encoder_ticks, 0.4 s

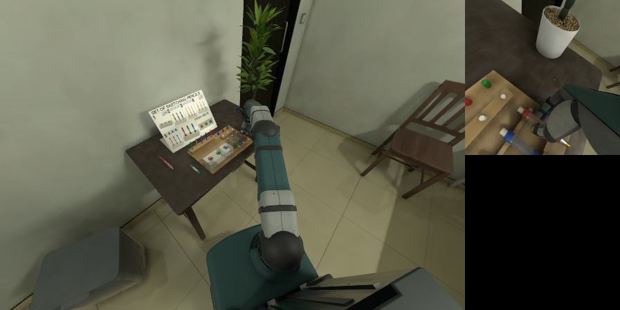R joints 17 65 47 56 50, 744 -172 35, -7 50 -86, 42 -77 -48, 10, tips 15 33 124, 21 58 126, 4 59 125. Torso joints 529. Base. Camera 14 147 728, 62 -21 -75, -32 -95 0
2241,2793,2584,2680,2613,10,15,33,124,21,58,126,4,59,125,529,0,0,2048

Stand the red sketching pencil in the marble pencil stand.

2241,2768,2581,2708,2612,0,16,47,120,20,47,122,4,55,123,529,0,0,2048
